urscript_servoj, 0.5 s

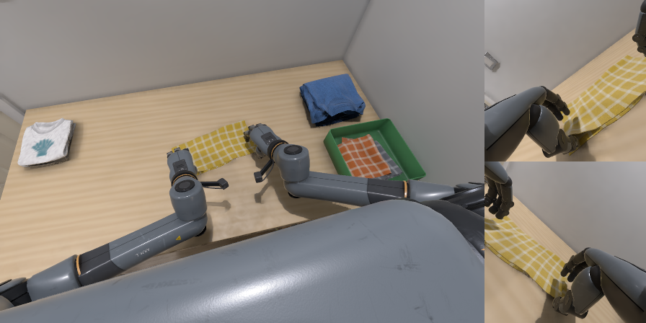R joints 2 55 -56 113 -32 -40 85, 471 -155 37, 32 6 -95, 93 19 32, 40, tips 17 19 124, 26 75 125, 6 75 125, -15 75 121. L joints 15 37 -74 109 -32 -78 96, 452 67 38, 31 6 -95, -94 -13 -32, 40, tips 17 -18 123, 26 -75 125, 6 -75 125, -15 -75 121. Torso joints 712. Base. Camera 111 -17 667, 44 -12 -89, -26 -96 0
servoj([0.0328, 0.9678, -0.9726, 1.9722, -0.5520, -0.6942, 1.4910]) # right
rq_move(148) # right
set_thumb([0.017, 0.019, 0.124]) # right
set_index([0.026, 0.075, 0.125]) # right
set_middle([0.006, 0.075, 0.125]) # right
set_ring([-0.015, 0.075, 0.121]) # right
servoj([0.2669, 0.6537, -1.2845, 1.9108, -0.5590, -1.3564, 1.6764]) # left
rq_move(148) # left
set_thumb([0.017, -0.018, 0.123]) # left
set_index([0.026, -0.075, 0.125]) # left
set_middle([0.006, -0.075, 0.125]) # left
set_ring([-0.015, -0.075, 0.121]) # left
set_torso([0.712])
set_base([0.000, 0.000, 0.0000])

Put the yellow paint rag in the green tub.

servoj([0.1441, 1.0412, -1.0059, 2.1479, -0.2388, -0.9232, 1.3727]) # right
rq_move(147) # right
set_thumb([0.016, 0.018, 0.123]) # right
set_middle([0.006, 0.075, 0.124]) # right
servoj([0.3177, 0.7281, -1.2250, 2.0826, -0.3220, -1.3701, 1.4950]) # left
set_ring([-0.016, -0.075, 0.121]) # left
set_base([0.000, 0.000, 0.0001])
